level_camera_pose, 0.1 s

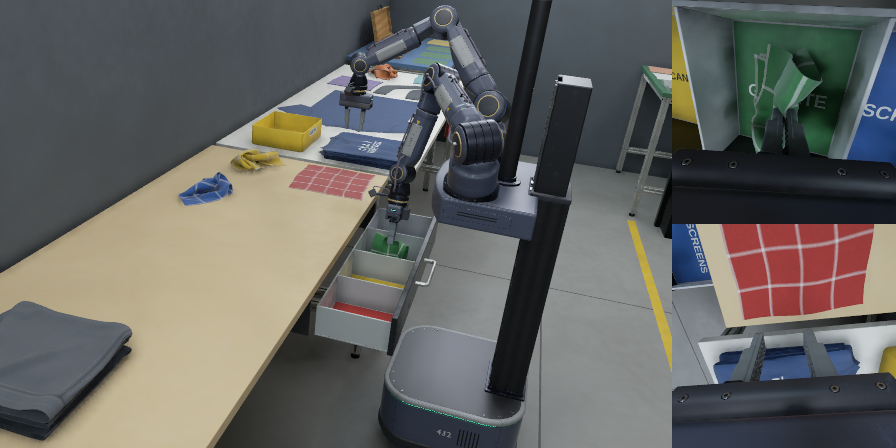R 117 651 2248, 0 100 0, -96 0 30, 41. L 256 925 1904, -8 96 -26, 28 28 92, 3. Base. Camera 1633, 3 42 91, 100 -8 0
R529663812500600500404500530041 L564731726492596474528528592003 B500500500

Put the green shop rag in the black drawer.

L564733727492596475528526592000
